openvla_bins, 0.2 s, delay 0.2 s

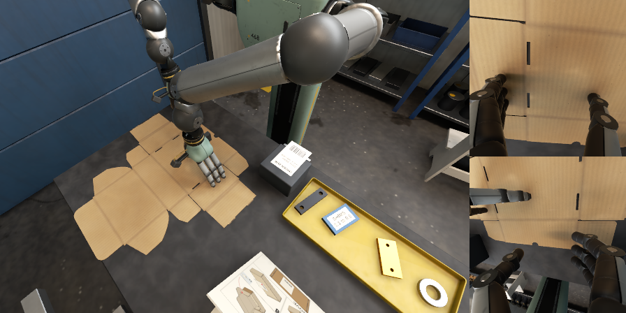R -155 -146 769, 27 71 65, -67 -35 65, 78, tips 0 -49 145, 23 47 147, 0 47 147, -23 47 147. L -109 34 732, 5 58 81, -72 -55 43, 126, tips 0 77 144, 23 -74 147, 0 -74 146, -23 -75 146. Base. Camera 632, -5 -57 -82

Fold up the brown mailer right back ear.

135 140 135 116 138 122 158 128 128 128 128 128 128 128 128 128 128 128 128 128 128 128 128 128 128 239 128 128 128 128 128 128 128 129 128 128 128 128 128 128 128
